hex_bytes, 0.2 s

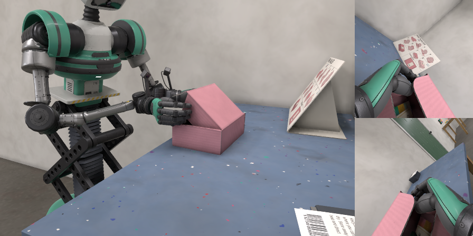R 33 181 821, 97 0 -26, -26 -2 -97, 0, tips 15 39 124, 22 53 124, 3 52 125, -13 50 122, -28 50 109. L 144 180 1019, 73 1 -69, -69 2 -73, 1, tips 16 -37 124, 22 -53 126, 5 -53 125, -13 -50 122, -27 -48 108. Base. Camera 1089, 0 25 97, 100 -1 0

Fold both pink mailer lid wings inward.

800800800800800800FFF800800800800800800800800800800800800800800800800800800800800800F7F7FF8227FF8037D28068007DC7FE7FE7DC8038047DD7F6800800800
